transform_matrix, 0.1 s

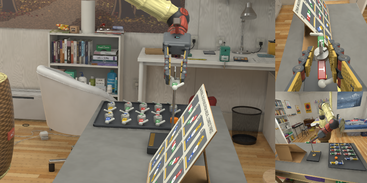R 739 -17 238, -2 -82 -57, -100 2 1, 30. Camera 696 -1428 527, -5 97 -24, 100 6 3
matrix: -0.005 -1.000 -0.023 0.739 -0.574 0.022 -0.819 -0.017 0.819 0.009 -0.574 0.238; gripper: 0.030

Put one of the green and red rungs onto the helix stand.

matrix: -0.006 -1.000 -0.022 0.738 -0.576 0.021 -0.817 -0.017 0.818 0.008 -0.576 0.191; gripper: 0.000
